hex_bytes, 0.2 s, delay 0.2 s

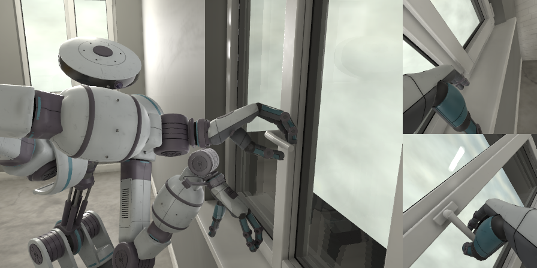R 182 238 786, 84 53 -15, 54 -83 13, 24, tips 21 36 153, 30 80 155, 6 80 155. L 94 599 994, 0 100 0, -85 0 53, 119, tips 21 14 152, 30 -130 154, 6 -130 154. Camera 1602, 0 26 97, 100 0 0

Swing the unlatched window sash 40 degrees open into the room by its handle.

7FC7FF804800800800E8D8018288008007D7801800817802800800800800800800000800800800800800800800800800
